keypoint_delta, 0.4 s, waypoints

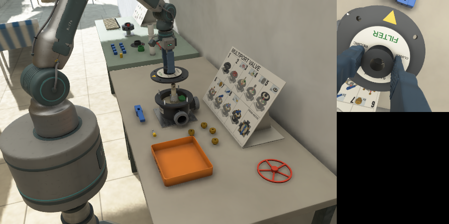R -31 535 1251, 0 100 -1, -28 1 96, 51. Base. Camera 749, -3 53 85, 100 5 0

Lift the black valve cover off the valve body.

R463558630499499509504499491 B500500500
